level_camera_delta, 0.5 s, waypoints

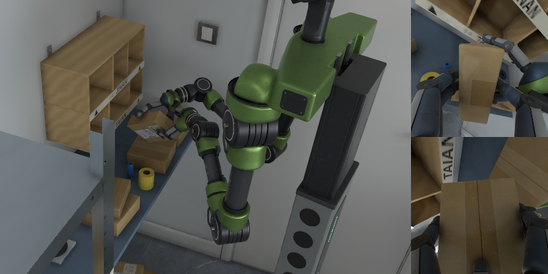R -81 1121 1638, -57 70 -43, 68 69 23, 126, tips 0 -73 144, 12 69 147, -12 73 145. L -37 1087 1597, -70 57 43, 18 -45 87, 43, tips 0 29 144, 12 -32 146, -12 -32 147. Base. Camera 1320, 6 57 82, 99 -11 0

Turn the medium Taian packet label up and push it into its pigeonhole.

R509488512500500500500t500493498i500507498m500507498 L499500502497501502485t500472490i500527492m500527492 B500500500
